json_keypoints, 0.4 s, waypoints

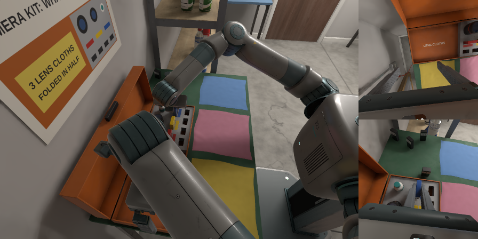R 667 -183 870, 0 -58 -82, -100 0 0, 15. L 622 284 1019, 0 0 -100, 0 -100 0, 128. Base. Camera 535 423 1503, 12 -64 -76, -99 -16 -2
{"right": {"points": [667.2, -113.7, 967.8, 684.6, -182.9, 869.7, 649.3, -182.8, 869.7]}, "left": {"points": [622.1, 283.6, 1138.8, 621.9, 209.5, 1018.8, 621.9, 357.5, 1018.8]}, "base": [0.0, 0.0, 0.000]}

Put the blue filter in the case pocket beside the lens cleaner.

{"right": {"points": [667.8, -113.4, 954.6, 683.9, -182.7, 856.6, 651.0, -182.6, 856.6]}, "left": {"points": [622.0, 283.7, 1138.7, 622.0, 209.8, 1018.7, 621.9, 357.8, 1018.7]}, "base": [-0.1, -0.1, 0.000]}
